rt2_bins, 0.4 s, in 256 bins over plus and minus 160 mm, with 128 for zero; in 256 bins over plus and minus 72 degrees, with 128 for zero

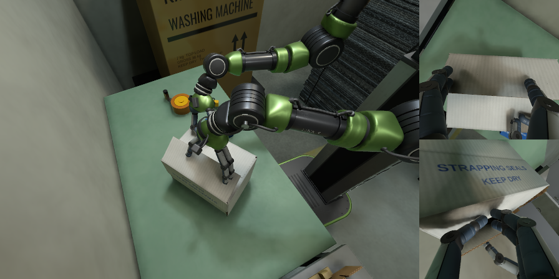R 606 -174 1012, 17 77 -61, -78 48 39, 4, tips 0 -11 145, 12 10 146, -12 11 146. L 642 -57 1046, 26 22 -94, 54 -84 -5, 126, tips 0 73 145, 12 -71 147, -12 -72 146. Base. Camera 700 182 1553, -16 -53 -84, -93 36 -5

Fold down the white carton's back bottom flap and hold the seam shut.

0 128 128 128 128 128 128 195 128 128 128 128 128 128 128 128 128 126 127 114 133 113 124 1 128 128 128 128 128 128 128 129 128 128 128 128
